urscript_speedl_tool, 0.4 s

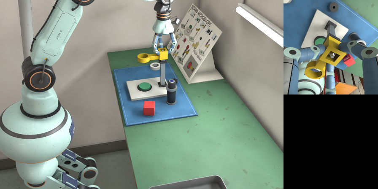R 75 639 1247, -2 100 -4, 21 -4 -98, 33, tips 0 -20 144, 23 12 145, -24 12 146. Base. Camera 852, -2 58 82, 100 3 0

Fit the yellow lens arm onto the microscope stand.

speedl(in_tool([0.000, 0.001, 0.032, 0.00, 0.00, 0.00]), a=5)
rq_move(223)
set_thumb([0.000, -0.015, 0.006])
set_index([0.042, 0.005, 0.030])
set_middle([-0.043, 0.008, 0.033])
set_base([0.000, 0.000, 0.000])
